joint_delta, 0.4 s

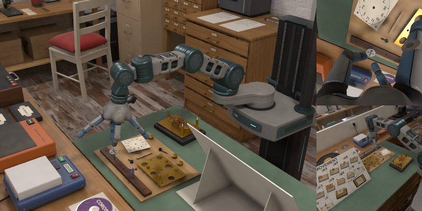R joints 18 -25 54 42 17 75 -80, 778 -31 932, 16 -6 -98, 34 94 0, 23, tips 0 -21 158, 124 0 138, 0 21 158, -125 0 138. Torso joints 545. Base. Camera 1292 1094 1725, -47 -75 -47, -84 54 -1

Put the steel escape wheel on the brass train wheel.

R526471528514464466539500t500500499i500500501m500501500r501500500
